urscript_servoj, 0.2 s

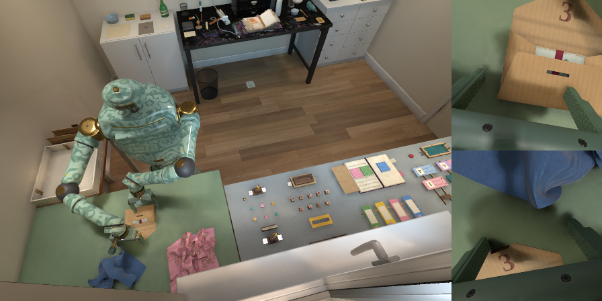R joints 83 30 -83 84 95 -98 -88, 589 -167 17, 16 -4 -99, -13 -99 2, 110. L joints 101 -5 -110 99 93 -92 137, 434 -81 38, 36 0 -93, -2 -100 -1, 110. Torso joints 246. Base. Camera 918 304 1203, -54 8 -84, 20 98 -4
servoj([1.4436, 0.5215, -1.4519, 1.4583, 1.6639, -1.7161, -1.5428]) # right
rq_move(0) # right
servoj([1.7684, -0.0883, -1.9239, 1.7298, 1.6187, -1.6026, 2.3847]) # left
rq_move(0) # left
set_torso([0.246])
set_base([0.000, 0.000, 0.0000])

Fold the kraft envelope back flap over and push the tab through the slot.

servoj([1.4418, 0.4960, -1.4533, 1.4277, 1.6804, -1.7225, -1.5463]) # right
servoj([1.7645, -0.1043, -1.9363, 1.7059, 1.6314, -1.6144, 2.3860]) # left
set_base([0.000, 0.000, -0.0002])
